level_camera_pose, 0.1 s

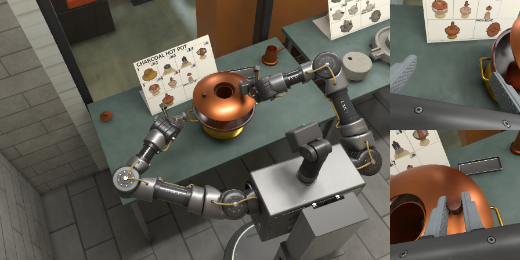R 170 1340 1152, -26 59 76, 95 4 29, 21. L -170 1364 985, -9 63 77, 99 0 11, 110. Base. Camera 1623, -4 83 55, 100 4 0
R542835538474559576595504529021 L457841496491563577599500511110 B500500500

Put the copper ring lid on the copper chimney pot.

R542836538473558577596506529000 L458841496
